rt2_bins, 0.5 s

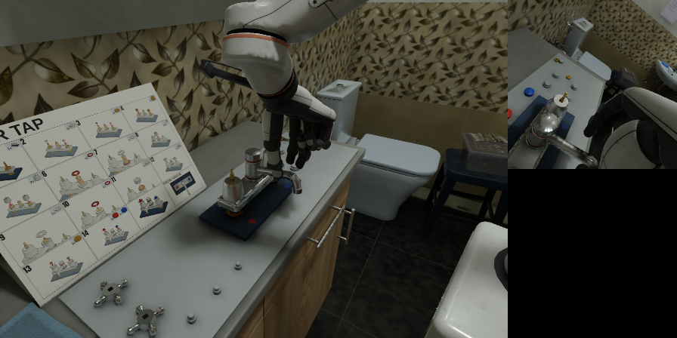R 517 85 142, 2 1 -100, 10 -100 0, 45, tips 21 33 177, 33 100 178, 9 100 178, -14 57 94, -30 56 85. Base. Camera 192 515 453, 60 -61 -52, -72 -69 -2

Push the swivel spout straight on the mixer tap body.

0 130 119 117 128 128 132 171 128 128 128 128 128 128 128 128 128 128 128 128 128 128 128 128 128 128
